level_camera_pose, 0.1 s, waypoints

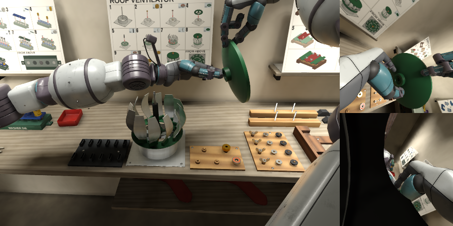R 166 180 639, -26 96 3, -93 -26 24, 0, tips 20 49 152, 29 68 155, 9 56 79. L 141 277 639, 94 5 -33, -30 -29 -91, 39, tips 21 -17 153, 21 -99 154, 9 -55 93. Base. Camera 574, -2 55 84, 100 3 0
R542545410474596503407474524000t500500500i500500500m500500500 L535569410594505467470471409039t500500500i500500500m500500500 B500500500

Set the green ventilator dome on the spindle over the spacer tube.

R542545410475597504406474523000t503519493i499480491m500499501 L536569409596505471474469408038i500501500
